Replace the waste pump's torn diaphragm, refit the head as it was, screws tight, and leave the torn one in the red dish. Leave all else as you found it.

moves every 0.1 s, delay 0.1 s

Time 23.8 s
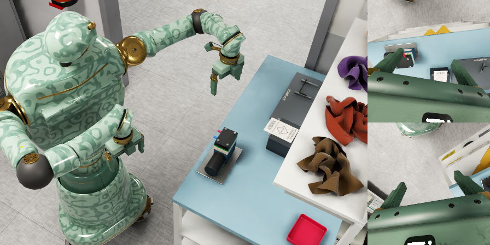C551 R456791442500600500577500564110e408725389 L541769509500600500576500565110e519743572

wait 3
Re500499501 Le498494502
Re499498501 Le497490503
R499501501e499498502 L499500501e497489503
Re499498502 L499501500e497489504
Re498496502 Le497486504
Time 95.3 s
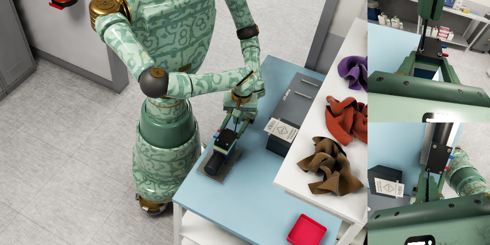C551 R551782477500600500400500496003e482714460 L546800479451525416414500550056e572774597

R499500499500443499500
R499499498500444499500
R500499498499444499500
R500500498499443499500
R500499498499448499500
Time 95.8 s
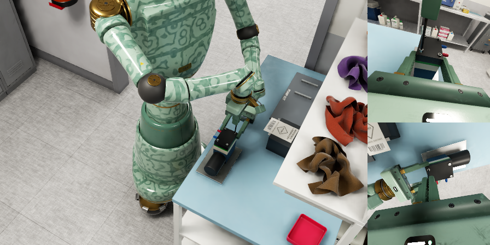C551 R550782477499600501455500411003e481720460 L546800479451525416414500550056e572774597

R500495499499467499500
R500491499499492499500
R500491500500522499500
R499494500501545500500
R498497499500555501500
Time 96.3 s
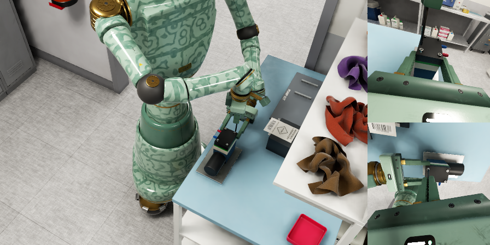C551 R550779476501600500469500405003e480721460 L546800479451525416414500550056e572774597

R498499497500557501500
R497499495500556500500
R496499493500557500500
R496499493501557501500e498484496
R496500492501557501500
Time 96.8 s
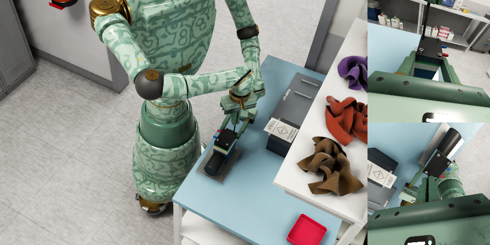C551 R548778474500600500402500480003e479714458 L546800479451525416414500550056e572774597

R496499490500556501500
R495499490500557500500
R495500490500556500500
R495500490500557501500
R495499490500557501500
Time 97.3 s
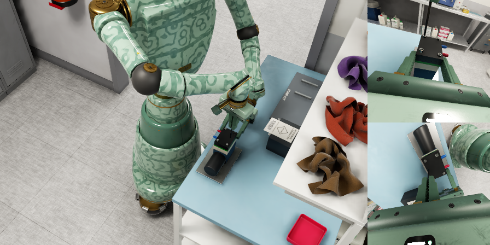C551 R546778468500600500435500576003e477707456 L546800479451525416413500550056e572774597

R496499491500557500500
R496499492500557500500e500484500
R496499492500557501500e500483501
R496500494500557501500e501483502
R497500496500557500500
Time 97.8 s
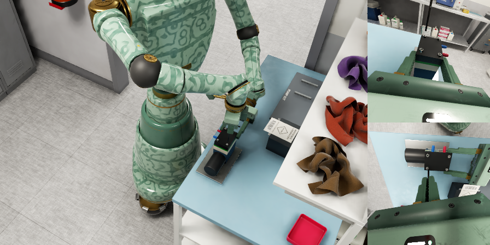C551 R544778463500600500535500594003e477699456 L546800479451525416413500550056e572774597

R498500499500556500500
R498500500500557501500
R498499500500557501500
R498499500500553500500
R499500500500533500500
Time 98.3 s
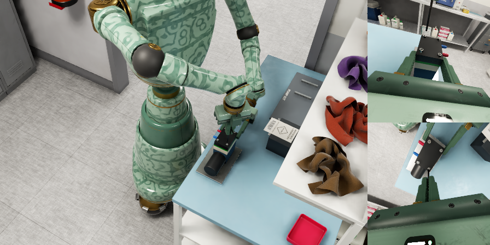C551 R543778462500600500599500515003e479691458 L546800479451525416413500550056e572774597

R500500500500512500500
hold
R500499500
R500500500500500500500
R500504499500503500500
R500509499500506500500
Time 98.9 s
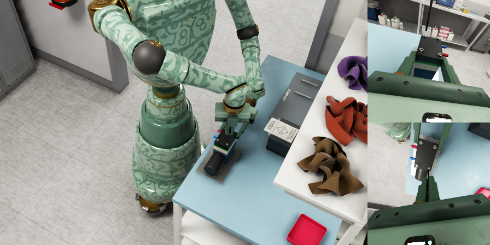C551 R543778462500600500600500495003e480689459 L546800479451525416413500550056e572774597

R500510500e500511498
R500508500499498500500e499513497
R501504500499477499500e497513496
R501502500500456499500e495514495
R501500500501446500500
